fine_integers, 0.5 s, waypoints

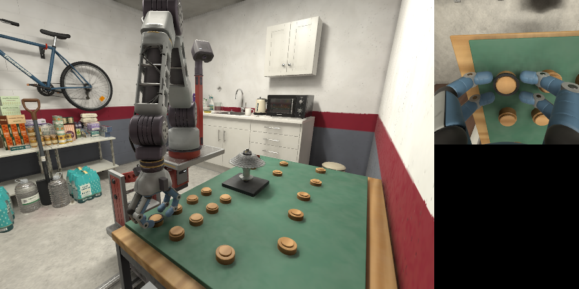R 574 -380 24, 0 0 -100, 1 100 0, 38, tips 19 -27 131, 18 27 130, -18 27 130, -18 -27 130. Camera 994 -657 359, -59 77 -24, 80 61 1
57356,-37971,2447,-104,-31408,56,3840,1875,-2726,13062,1842,2714,13037,-1842,2725,13048,-1842,-2748,13044

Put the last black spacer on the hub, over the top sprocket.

57374,-37984,1986,-334,-31429,16,2823,1875,-2060,13061,1842,2062,13037,-1842,2067,13047,-1842,-2090,13043
